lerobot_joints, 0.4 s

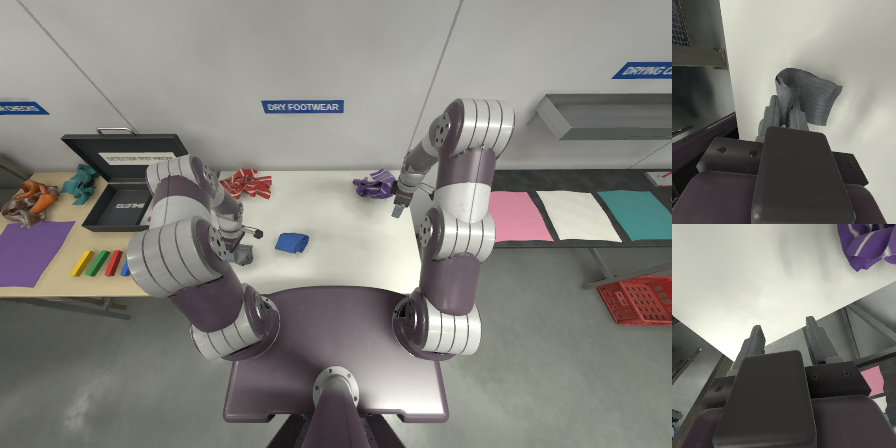R joints 5 51 -12 113 0 28 -75, 470 -226 1013, 1 0 -100, 94 -35 1, 60. L joints 22 27 59 76 142 -34 -89, 323 378 920, -28 25 -93, 94 -15 -32, 15. Torso joints 832. Base. Head 0 60. Camera 10 1 1691, 50 0 -87, 0 -100 0
{"right_j1.pos": 5.3, "right_j2.pos": 50.6, "right_j3.pos": -12.2, "right_j4.pos": 113.2, "right_j5.pos": 0.0, "right_j6.pos": 27.7, "right_j7.pos": -75.0, "right_grip.pos": 64, "left_j1.pos": 22.4, "left_j2.pos": 26.5, "left_j3.pos": 59.4, "left_j4.pos": 75.9, "left_j5.pos": 142.4, "left_j6.pos": -33.7, "left_j7.pos": -88.9, "left_grip.pos": 16, "t1.pos": 832.0, "forward.pos": 0.0, "left.pos": 0.0, "turn_left.pos": 0.0, "pan.pos": 0.0, "tilt.pos": 60.0}

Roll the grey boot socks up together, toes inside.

{"right_j1.pos": 5.3, "right_j2.pos": 50.6, "right_j3.pos": -12.2, "right_j4.pos": 113.2, "right_j5.pos": 0.0, "right_j6.pos": 27.8, "right_j7.pos": -75.0, "right_grip.pos": 64, "left_j1.pos": 18.1, "left_j2.pos": 45.1, "left_j3.pos": 46.8, "left_j4.pos": 62.8, "left_j5.pos": 150.4, "left_j6.pos": -55.6, "left_j7.pos": -94.4, "left_grip.pos": 10, "t1.pos": 832.0, "forward.pos": 0.0, "left.pos": 0.0, "turn_left.pos": 0.0, "pan.pos": 0.0, "tilt.pos": 60.0}
